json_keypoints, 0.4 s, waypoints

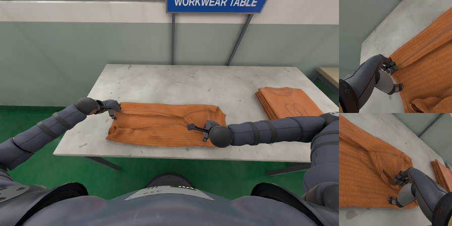R 370 -188 35, -4 1 -100, 94 -33 -4, 47, tips 15 16 124, 21 78 126, 4 77 125, -13 78 122, -28 80 109. L 507 316 27, -3 1 -100, -100 6 3, 47, tips 15 -15 124, 21 -78 125, 4 -77 126, -12 -78 122, -28 -80 109. Base. Head 0 55. Camera 122 0 588, 57 0 -82, 0 -100 0
{"right": {"points": [375.3, -188.9, 155.1, 338.9, -176.6, 36.6, 402.0, -198.5, 33.8], "thumb": [15.2, 15.7, 124.5], "index": [20.9, 77.7, 125.6], "middle": [4.3, 77.4, 125.5], "ring": [-12.5, 78.5, 121.7], "little": [-27.6, 80.1, 109.3]}, "left": {"points": [510.4, 315.1, 147.1, 473.7, 317.9, 28.0, 540.9, 314.2, 26.2], "thumb": [15.2, -15.4, 124.5], "index": [21.1, -77.8, 125.3], "middle": [4.4, -77.5, 125.8], "ring": [-12.3, -78.2, 121.9], "little": [-27.7, -80.2, 109.4]}, "base": [0.0, 0.0, 0.000], "head": [0.001, 0.961]}

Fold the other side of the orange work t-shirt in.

{"right": {"points": [351.4, -187.3, 155.1, 313.9, -174.4, 37.0, 377.0, -196.5, 33.5], "thumb": [15.3, 15.6, 123.9], "index": [20.9, 77.6, 125.6], "middle": [3.4, 77.5, 125.3], "ring": [-12.5, 78.6, 121.7], "little": [-27.5, 80.2, 109.3]}, "left": {"points": [486.5, 316.5, 146.8, 446.5, 319.2, 28.8, 513.8, 315.5, 25.2], "thumb": [15.1, -14.8, 124.6], "index": [20.7, -78.1, 125.7], "middle": [4.4, -77.9, 126.4], "ring": [-12.3, -78.3, 121.9], "little": [-27.6, -80.4, 109.3]}, "head": [-0.001, 0.960]}
